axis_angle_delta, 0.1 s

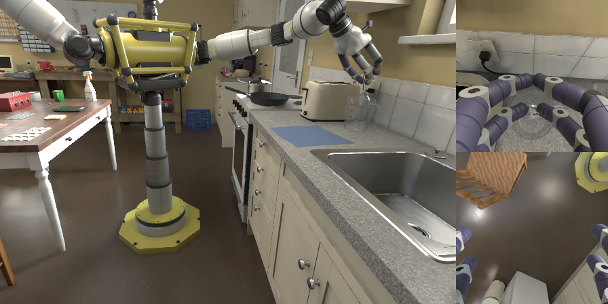R 385 -813 1337, 0 0 -100, 0 100 0, 202, tips 29 -117 235, 29 116 235, -29 116 235, -29 -116 235. L 970 618 1160, 31 62 -72, 89 -45 0, 0, tips 30 12 234, 29 -11 234, -29 -19 235, -29 21 235. Camera 1513 -587 1246, -73 57 -38, 61 79 3

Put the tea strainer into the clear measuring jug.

right thumb: 0.0 0.0 0.0; index: 0.0 0.0 0.0; middle: 0.0 0.0 0.0; ring: 0.0 0.0 0.0
left position: 0.1 0.2 -3.0; rotation: -0.84 0.39 -0.37 1.4; thumb: 0.0 -0.1 0.0; index: 0.0 0.2 -0.1; middle: 0.0 0.5 -0.2; ring: 0.0 -0.5 -0.2
